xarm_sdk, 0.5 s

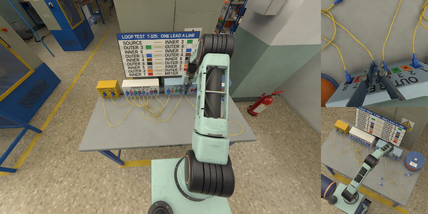R 626 -111 73, 2 0 -100, -2 100 0, 12. Base. Camera -5 131 701, 61 -3 -79, -5 -100 0
arm.set_servo_cartesian([626.3, -110.9, 73.1, 180.0, 1.2, -178.9])
arm.set_gripper_position(72)
base.move(0.0, 0.0, 0.0)

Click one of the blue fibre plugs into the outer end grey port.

arm.set_servo_cartesian([638.1, -111.3, 72.7, 180.1, 1.5, -179.0])
arm.set_gripper_position(0)
base.move(-0.1, 0.0, 0.0)
